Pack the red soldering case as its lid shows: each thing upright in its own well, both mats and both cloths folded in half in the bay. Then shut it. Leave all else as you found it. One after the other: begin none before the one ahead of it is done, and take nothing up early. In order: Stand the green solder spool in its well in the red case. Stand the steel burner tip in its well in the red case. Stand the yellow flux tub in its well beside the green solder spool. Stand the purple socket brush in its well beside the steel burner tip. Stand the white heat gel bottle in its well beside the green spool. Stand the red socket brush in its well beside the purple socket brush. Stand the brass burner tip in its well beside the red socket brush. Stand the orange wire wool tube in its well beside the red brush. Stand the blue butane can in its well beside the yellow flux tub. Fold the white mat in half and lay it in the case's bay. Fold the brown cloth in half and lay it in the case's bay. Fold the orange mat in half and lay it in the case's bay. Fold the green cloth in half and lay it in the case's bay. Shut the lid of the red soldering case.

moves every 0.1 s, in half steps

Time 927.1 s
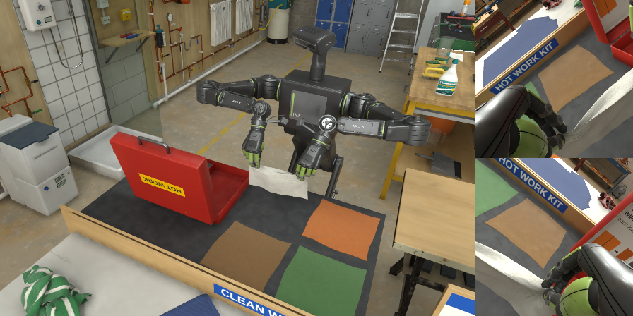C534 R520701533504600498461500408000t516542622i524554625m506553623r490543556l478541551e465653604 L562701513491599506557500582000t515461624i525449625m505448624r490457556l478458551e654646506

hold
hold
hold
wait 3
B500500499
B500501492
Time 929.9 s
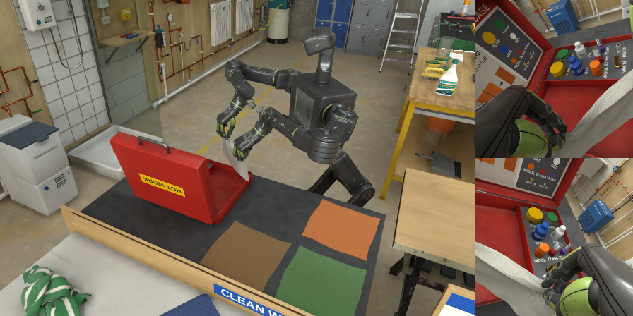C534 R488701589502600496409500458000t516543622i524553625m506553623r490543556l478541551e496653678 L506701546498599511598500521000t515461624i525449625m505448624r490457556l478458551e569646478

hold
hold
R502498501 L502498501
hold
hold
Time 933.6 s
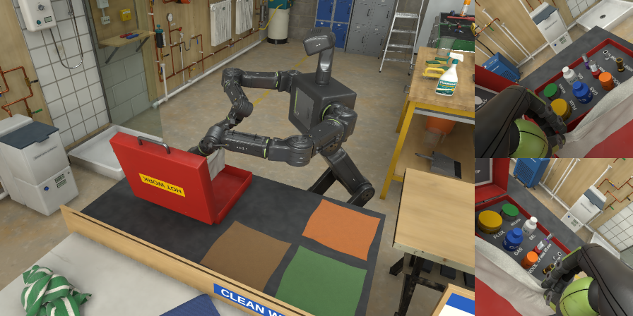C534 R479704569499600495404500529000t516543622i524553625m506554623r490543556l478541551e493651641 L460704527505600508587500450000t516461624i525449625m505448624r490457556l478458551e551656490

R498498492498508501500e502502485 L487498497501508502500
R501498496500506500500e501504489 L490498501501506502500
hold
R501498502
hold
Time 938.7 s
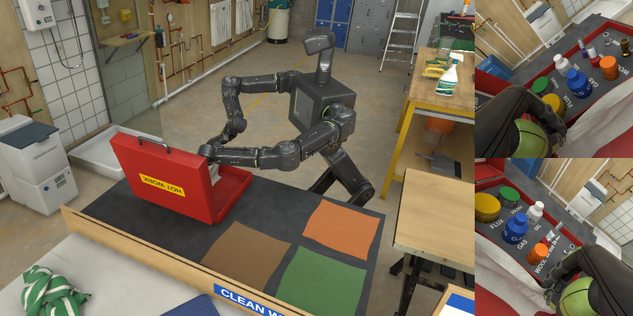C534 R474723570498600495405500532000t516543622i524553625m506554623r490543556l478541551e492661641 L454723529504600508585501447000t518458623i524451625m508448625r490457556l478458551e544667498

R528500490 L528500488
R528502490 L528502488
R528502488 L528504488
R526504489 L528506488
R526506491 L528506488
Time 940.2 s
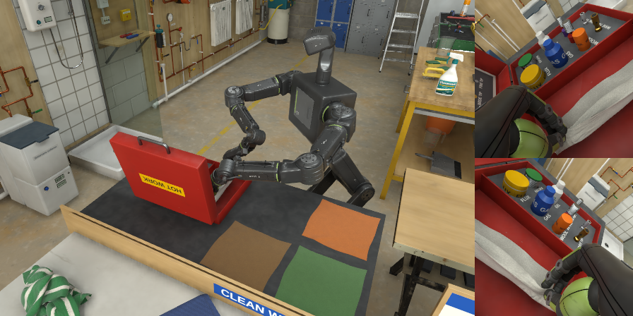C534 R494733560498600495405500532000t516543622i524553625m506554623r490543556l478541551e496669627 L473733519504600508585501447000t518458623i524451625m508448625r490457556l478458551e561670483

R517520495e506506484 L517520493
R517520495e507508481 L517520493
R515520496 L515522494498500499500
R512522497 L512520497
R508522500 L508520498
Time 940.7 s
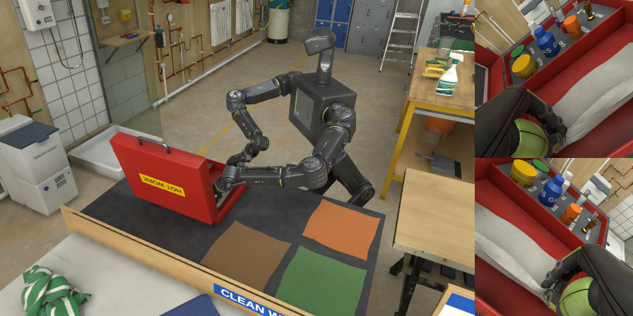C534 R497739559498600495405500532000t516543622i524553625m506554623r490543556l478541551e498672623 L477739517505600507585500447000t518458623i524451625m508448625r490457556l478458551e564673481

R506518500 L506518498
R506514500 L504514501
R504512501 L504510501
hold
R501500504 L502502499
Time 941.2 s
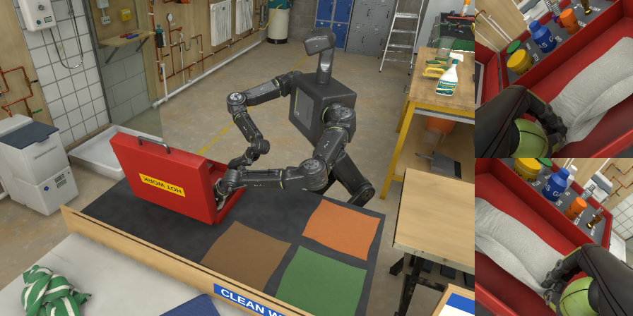C534 R498743558498600495405500532000t516543622i524553625m506554623r490543556l478541551e499675622 L477742517505600507585500447000t518458623i524451625m508448625r490457556l478458551e565675481

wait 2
Rt502515494i497490496
Rt501508497i498496498m500499499r500499502l500499501 Lt499490495i498503498m498504497r500501502l500501501
Rt500493501i499507500m501508501r500498506l501498506 Lt498505500i500491501m499492500r500501503l501501503
Rt499483502i500515500m501515502l501498505 Lt497516501i500481501m499484500r500502508l501503506
Rt499480502i500515500m501515502l500499504 Lt497519502i500482501m500483501r500501505l501502507
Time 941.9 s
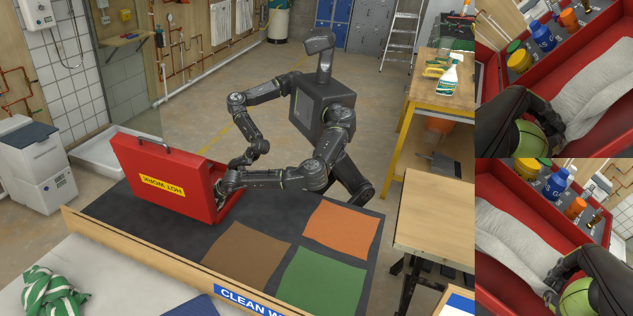C534 R498743558498600495405500532008t516537623i524559625m506561624r490541561l479539555e499675622 L477743517505600507585500447005t516462623i524443625m507441624r490458559l478460554e565675481

Rr500500502 Li500486500
Rt500494501i500504500m500503501r500500502l500500502 Lt500506501i500495500m500496501r500500502
Rr500500502 Lt500501500r500500502l500500501
Rt500501500i500499500r500500502 Lr500500502
Rt500501500r500500502l500500502 Lr500500502
Rr500500502
Lr500501501
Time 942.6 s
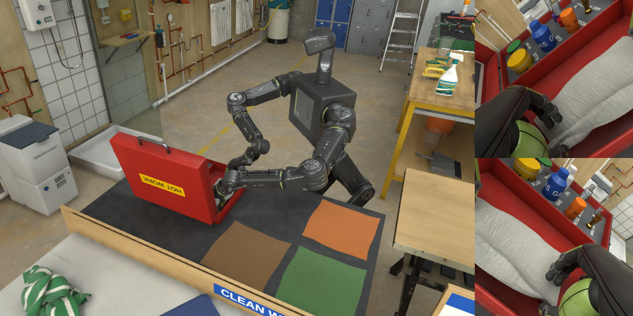C534 R498743558498600495405500532030t515524624i524569625m507570626r490541565l478539559e499675623 L477743517505600507585500447030t515476624i524431626m507430626r490459566l478461559e565675481

hold
Rl501500500
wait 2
L501496504
R501492502 L501492504e498492501
R501486502 L501486504e498492501
R501480502 L501480502e499490498
R501476504 L501476502
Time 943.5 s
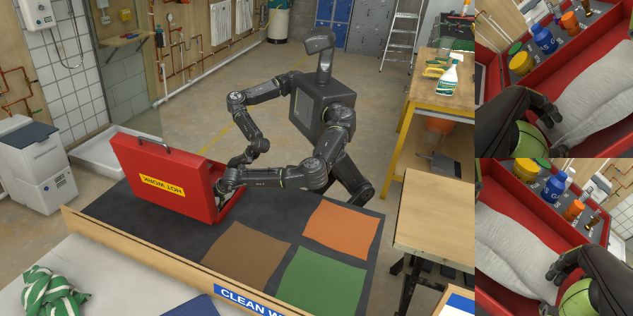C534 R498740558498600495405500532030t515524624i524569625m507570626r490541566l479539559e499674623 L477740517505600507585500447030t515476624i524431626m507430626r490460566l478461559e565673481

R501472504 L501470502
R501466502 L501464504
R501462502 L503462503
R502458501e496472501 L504458501
R507454502 L505452503
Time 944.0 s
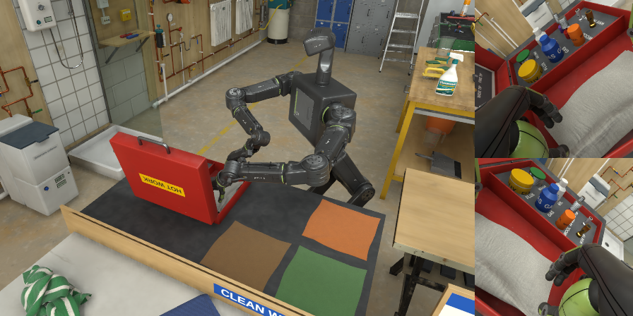C534 R498731558498600495405500532030t515524624i524569625m507570626r490541566l479539559e497669623 L477731517505600507585500447030t515476624i524431626m507430626r490460566l478461559e566669480

R509450502 L507448502
R508450500e499464496 L508450500
R506452500e500448492 L509452502
R506458500e502442493 L507456502e501488498
R506462500e505448495 L505462503e504484499
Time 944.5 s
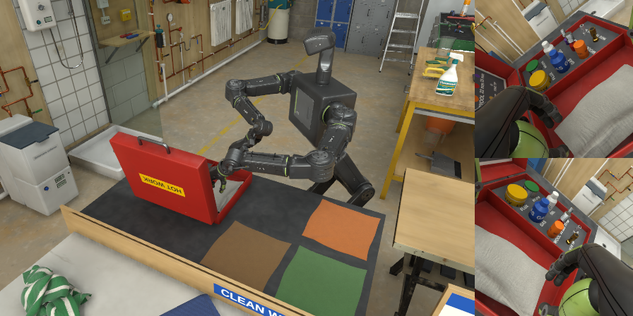C534 R500719558498600495405500532030t515524624i524569625m507570626r490541566l479539559e497657622 L479719517505600507585500447030t515476624i524431626m507430626r490460566l478461559e568664478

R506468500e503466497 L504468501e503484497
R505472503e502480499 L504472501e503488497
R503482503 L505484503
hold
hold
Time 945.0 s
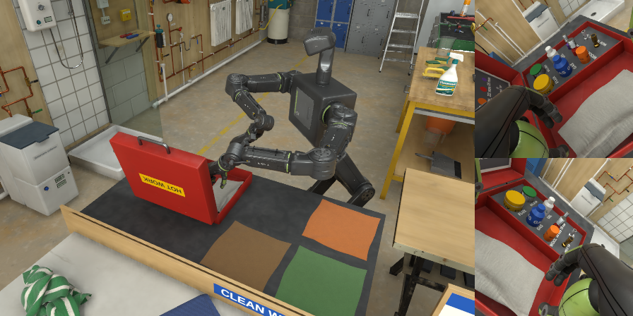C534 R500714558498600495405500532030t515524624i524569625m507570626r490541566l479539559e498651622 L480714517505600507585500447030t515476624i524431626m507430626r490460566l478461559e569661477

hold
hold
L501496504
R501498504
L499496504
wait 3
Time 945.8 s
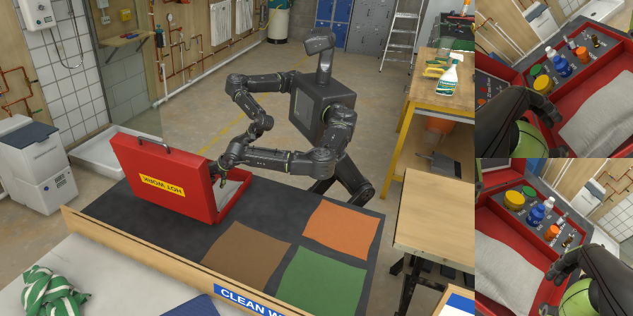C534 R500714558498600495405500532030t515524624i524569625m507570626r490541566l479539559e498651622 L479713517505600507585500447030t515476624i524431626m507430626r490460566l478461559e568661478

B500500503
B500500511
B499500523
L502498501501500502500 B498500536
B497500547
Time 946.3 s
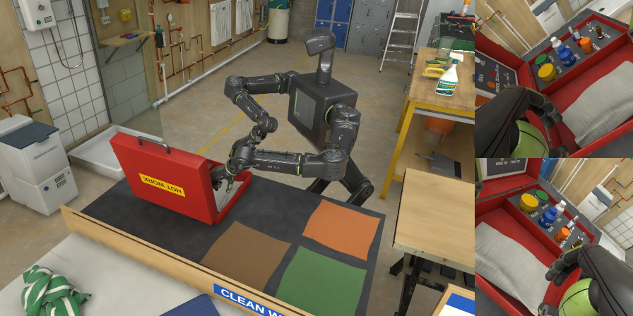C534 R505714550499600495403500524030t515524624i524569625m507570626r490541566l479539559e497651616 L488714507504600508589500454030t515476624i524431626m507430626r490460566l478461559e577661476

B497499557
B497499564
B497500570
B497500574
B497499575
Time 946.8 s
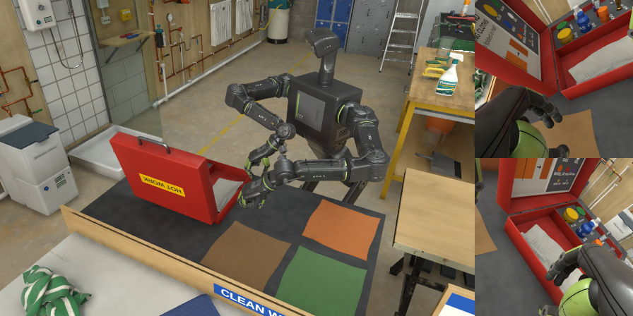C534 R523714529500600495400500498030t515524624i524569625m507570626r490541566l479539559e499651591 L518714483501600508598500479030t515476624i524431626m507430626r490460566l478461559e611661476

L501496504 B496499574
B496500573
B497500567
B497499560
B498499552
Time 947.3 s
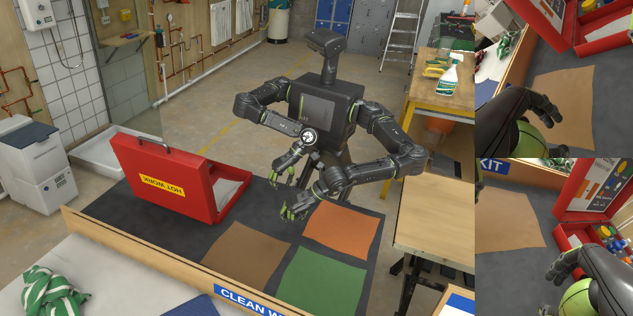C534 R544714515501600495403500475030t515524624i524569625m507570626r490541566l479539559e507651567 L550713469499600509600501502030t515476624i524431626m507430626r490460566l478461559e646661485

B498500542
B499500530
B499500517
hold
hold
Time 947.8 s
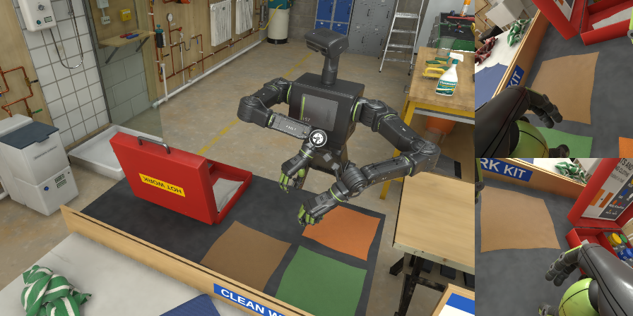C534 R554714510502600495406500465030t515524624i524569625m507570626r490541566l479539559e511651558 L564713465498600508599501512030t515476624i524431626m507430626r490460566l478461559e658661491

R484500496500496500500t500498500i500502500m500502500 L493500498500496500500t500502500i500498500m500498500 B500500500
R467504486500490500500t500486500i500514500m500514500 L487504491500490500500t500514500i500486500m500486500
R455508481500486500500t500485500i500515500m500514499 L482508486500486500500t500515500i500485500m500485500
R448510477500484500500 L479508485500484500500
R440510471501480502500 L474508482500482500500m500496499
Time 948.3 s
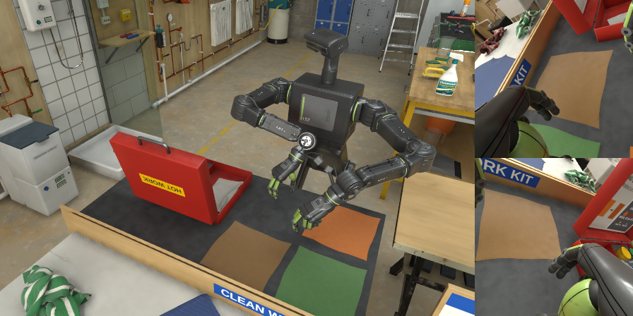C534 R543716505502600496411500455059t515510624i524584625m507583625r490541566l479539559e505652562 L559716461497600509597500523059t515490624i524416626m507416626r490460566l478461559e654661490

R435510466501478502500 L472510481500478500500
R429512461500478500500e466502526 L468514482500476500500
R425514460500476500500e469500525 L468514480500476500500
R424512458501474502500 L466512480501476502500
R426512458501476502500 L466512482501476502500
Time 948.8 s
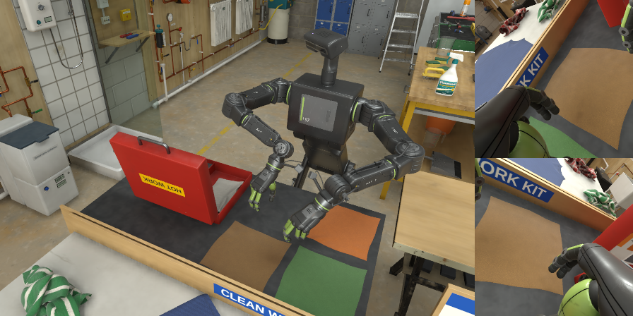C534 R525720494502600498422500437060t515509624i524584625m507584625r490541566l479539559e496653569 L551719456495599510590500543060t515491624i524416626m507416625r490460566l478461559e645662489

R428512455500476500500 L464512483500476500500e459496501
R427514453500476500500 L464512483500476500500
R427514453499476502500 L463512485500476500500
R429516453499476502500 L463516487501476502500
R434522456499476502500e506524492 L461520488499478502500
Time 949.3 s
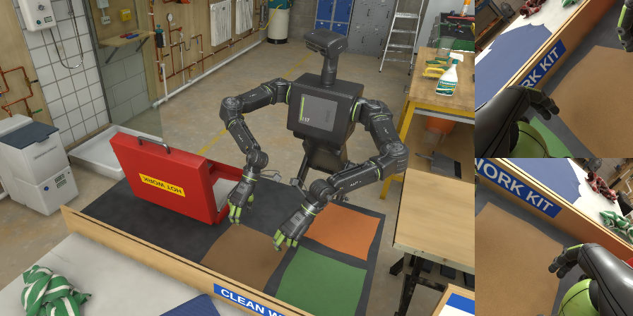C534 R504725480500600500440501420060t515509624i524584625m507584625r490541566l479539559e493658572 L540725450492599510577500564060t515491624i524416626m507416625r490460566l478461559e633662489

R439530459498478501500 L464528489498478501500
R447538467498482501500 L469538494500482500500
R463544477498486501500 L475542499500486500500
R475540486498490501500 L481540499498490501500
R481536491498494501500 L485534500498492501500
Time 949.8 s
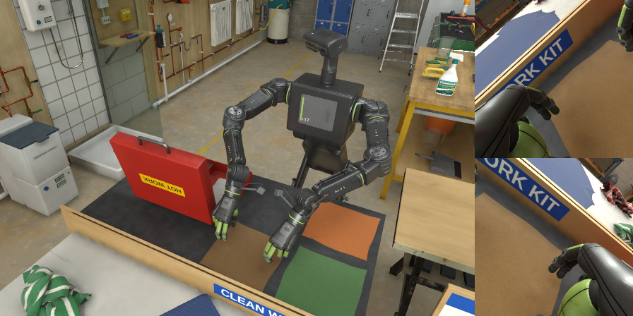C534 R492736472500600500452500412060t515509624i524584625m507584625r490541566l479539559e497667569 L532736448491599509568500574060t515491624i524416626m507416625r490460566l478461559e622668492

R486526493498496501500 L490526503498494501500
R491520498500496500500 L493518504498496501500
R496508499 L497508503
R501502502
hold
L502498501
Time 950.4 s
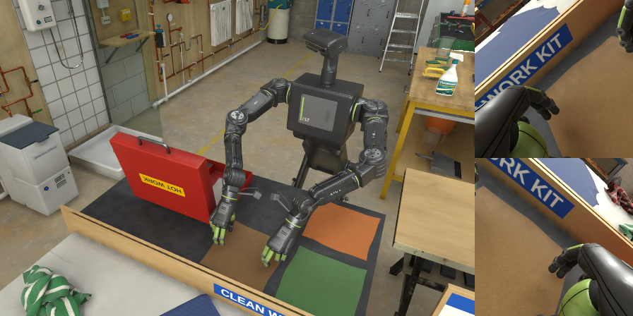C534 R490740471500600500455500411060t515509624i524584625m507584625r490541566l479539559e499671567 L530739448491599508566500576060t515491624i524416626m507416625r490460566l478461559e619670493

L502498501
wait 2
R503496503 L503496503
hold
R503496503
L503498503
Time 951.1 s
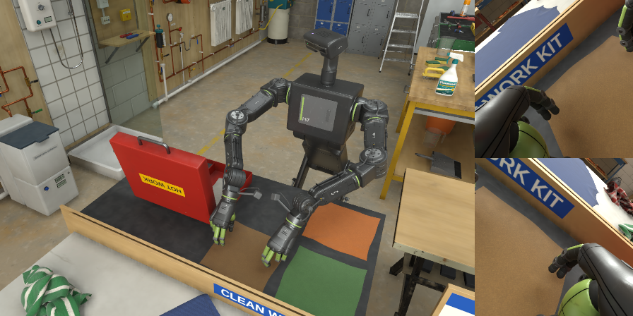C534 R490740471500600500455500411060t515509624i524584625m507584625r490541566l479539559e499671567 L531739448491599508566500576060t515491624i524416626m507416625r490460566l478461559e619670493

hold
hold
R501504502 L501504502
R501512502 L501512502
R502516501 L499516504
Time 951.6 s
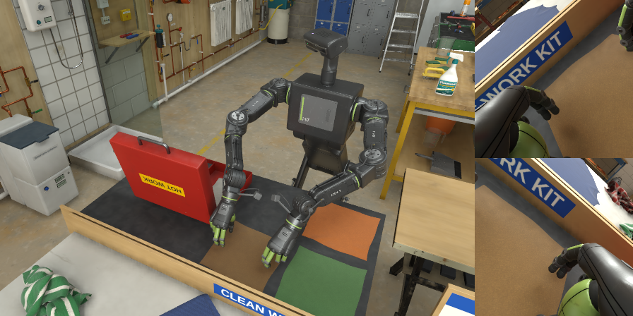C534 R490741471500600500455500411060t515509624i524584625m507584625r490541566l479539559e500672567 L531741448491599508566500576060t515491624i524416626m507416625r490460566l478461559e619671493

R501516502 L499516502e485508506
R501516504498500501500 L499516502
R501514504 L501512502
R501510504 L501512504
R502508501 L501508504
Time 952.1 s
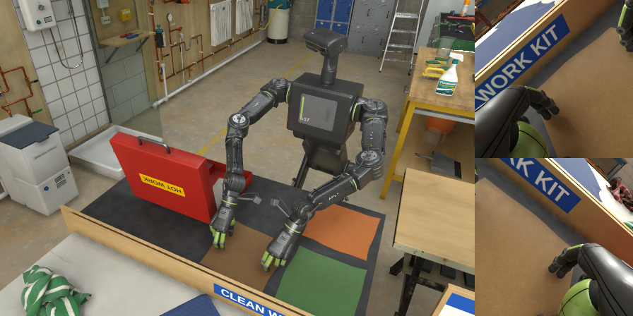C534 R490746470500600500455500411060t515509624i524584625m507584625r490541566l479539559e501675567 L530746448491599508566500576060t515491624i524416626m507416625r490460566l478461559e617673494

R502506501 L501506504
R501504504 L501502502
L501500502
hold
R501498504
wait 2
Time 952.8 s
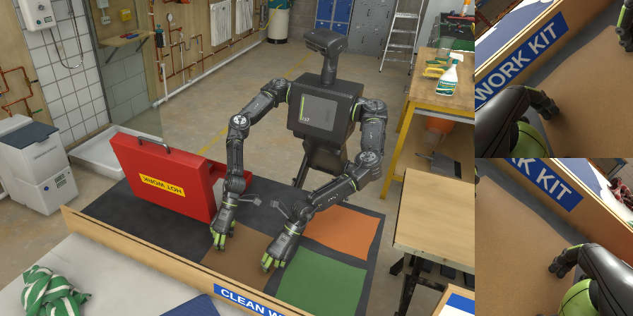C534 R490747470500600499455499411060t515509624i524584625m507584625r490541566l479539559e502676566 L530747448491599508566500576060t515491624i524416626m507416625r490460566l478461559e616674494

L501498504
R501500504
Rt499500500 L501500504
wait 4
R501500504500500500500m500501501 L501500502
hold
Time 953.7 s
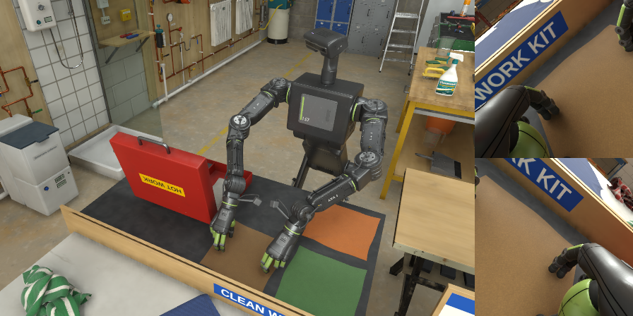C534 R490747470500600500455500411060t515509624i524584625m507584625r490541566l479539559e502676566 L530748448491599508566500576060t515491624i524416626m507416625r490460566l478461559e616675495

L501500504m499500501
Lm499499501
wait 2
Rt500512500i500488500m500488500 Lt500487500i500512500m500512500
R501500504 L503500503
R501500504t500511500i500488500m500488500 L503500503t500488500i500512500m500512500
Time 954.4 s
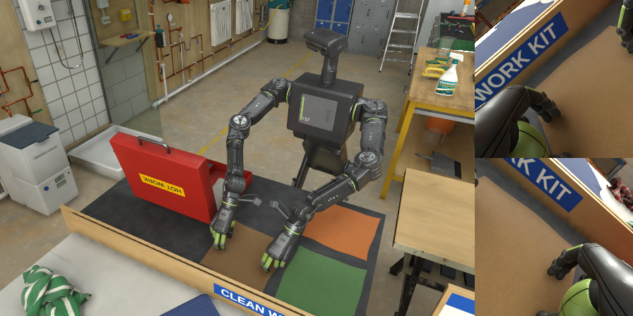C534 R490747470500600499455499411051t515514625i524578625m507581626r490541566l479539559e502676566 L530747448490599507566501576050t515486624i524421626m506419626r490460566l478461559e616675494

Rt500509500m500494500 Lt500496500i500506500m500506500
Rt500504500i500496500m500494500 Lt500498500i500505500m500506500
Rt500504500m500494500 Lt500498500m500506500
Rm500498499 Lt500499500m500503499
Rt501507499i499497500m499496499r500500499l500500499 Lt501496499i499504499m500504498
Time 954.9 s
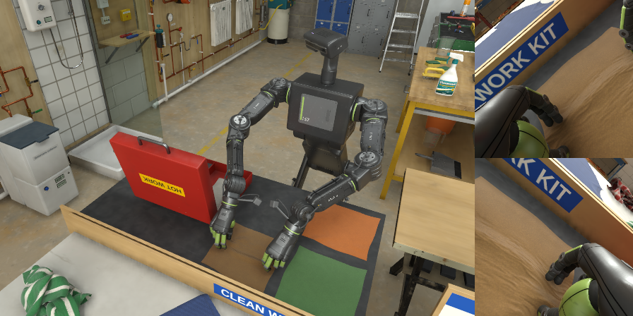C534 R490747470500600499455499411035t515521625i524569625m507572626r490541566l479539559e502676566 L530747448490599507566501575032t515477624i524432626m506428626r490460566l478461559e616675494

Rt501512498i499494499m499494498r500500497l500500497 Lt500498500i499500500m500504499
Rt501513497m499494498 Lt500497499i500502499
Ri500495499m500495499r500500497 Lt500494499i500503499m500504499r500500497l501499498
R501498502t500505499i500498500m500498500r500500497l501501498 Lt501491498i500505499m500506499
Rt500499501i500499500m500500501l501501498 Lr500500497l501499497
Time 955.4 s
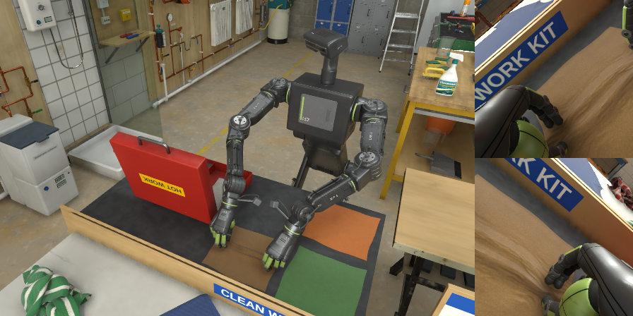C534 R490747470500600500455500411015t516533622i523563624m506565624r490541562l479539556e502676566 L530748448491599508566500576021t515470623i523436624m506431624r490460564l479460558e616675494

Rt500497501r500500497l500501498 Li500503500r500500497
Rt500497501r500501499 Lt500500501l500500498
Rr500501500 Lt499503501m500501500r500500497l500500498
Rt500498501r500500502l500500501 Lr500499498l500500498
Rt500498501i500500501r500500502l500499502 Lt499503501i500500501
Rr500499503l501499503 Li500499501r500499501l500500501
